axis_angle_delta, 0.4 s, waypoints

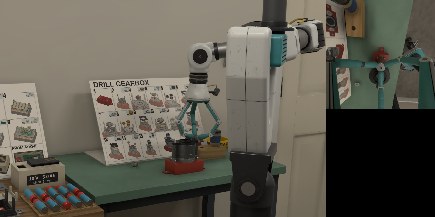R 252 -443 85, 0 0 -100, -41 91 0, 18, tips 0 -15 166, 14 8 167, -13 8 166. Base. Camera -153 1188 500, 30 -94 -18, -95 -31 4

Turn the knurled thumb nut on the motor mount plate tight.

position: 0.0 0.0 0.1; rotation: 0.00 0.00 -1.00 54.8; gripper: 0.3; thumb: 0.0 0.5 -0.3; index: -0.9 -0.5 -0.5; middle: 0.9 -0.4 -0.4
